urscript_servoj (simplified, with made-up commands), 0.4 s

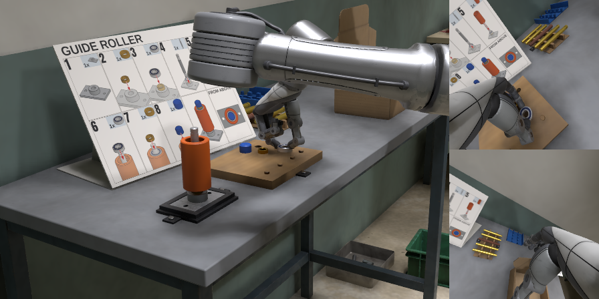R joints 105 61 -58 91 -100 101 -120, 610 -160 325, 0 0 -100, 98 -18 0, 104, tips 9 -10 133, 25 112 135, 7 113 135, -11 113 131. L joints 87 62 -85 131 65 -77 94, 568 132 32, -19 -1 -98, -98 -2 19, 12, tips 16 -31 122, 18 -72 123, 6 -47 75, -11 -43 67. Torso joints 581. Camera -243 1112 446, 67 -67 -31, -71 -70 -4
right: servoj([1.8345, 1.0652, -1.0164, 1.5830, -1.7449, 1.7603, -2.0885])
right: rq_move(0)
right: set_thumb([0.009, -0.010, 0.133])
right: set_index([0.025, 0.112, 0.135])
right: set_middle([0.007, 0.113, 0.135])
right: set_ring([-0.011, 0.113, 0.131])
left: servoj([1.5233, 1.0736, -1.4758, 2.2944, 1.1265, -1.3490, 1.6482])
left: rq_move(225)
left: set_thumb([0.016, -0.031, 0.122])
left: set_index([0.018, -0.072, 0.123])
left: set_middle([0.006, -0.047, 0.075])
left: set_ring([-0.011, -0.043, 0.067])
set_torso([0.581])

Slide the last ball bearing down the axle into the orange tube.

right: servoj([1.8337, 1.0659, -1.0163, 1.5859, -1.7450, 1.7600, -2.0865])
left: servoj([1.5720, 1.2411, -1.4434, 2.3364, 1.2383, -1.3187, 1.5265])
left: rq_move(255)
left: set_thumb([0.017, -0.037, 0.121])
left: set_index([0.019, -0.067, 0.122])
left: set_middle([0.007, -0.047, 0.070])
left: set_ring([-0.011, -0.045, 0.062])
